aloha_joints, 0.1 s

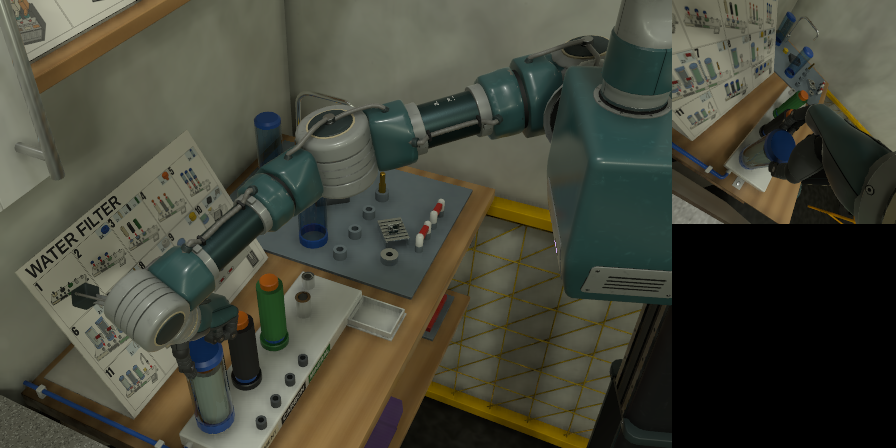R joints 79 -13 -94 44 70 -116 158, 560 85 192, 0 0 -100, -20 -98 0, 51, tips 15 14 124, 24 79 125, 6 80 126, -10 43 56, -22 42 51. Torso joints 852. Base. Camera 282 708 962, 10 -76 -64, -99 -12 -2
[1.376, -0.229, -1.635, 0.775, 1.215, -2.027, 2.749, 0.53, 0.015, 0.014, 0.124, 0.024, 0.079, 0.125, 0.006, 0.080, 0.126, -0.010, 0.043, 0.056, -0.022, 0.042, 0.051, 0.852, 0.000, 0.000, 0.000]

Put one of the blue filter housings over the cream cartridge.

[1.375, -0.230, -1.636, 0.775, 1.213, -2.024, 2.744, 0.37, 0.017, 0.031, 0.122, 0.023, 0.070, 0.124, 0.006, 0.071, 0.124, -0.010, 0.042, 0.056, -0.021, 0.041, 0.052, 0.852, 0.000, 0.000, 0.000]
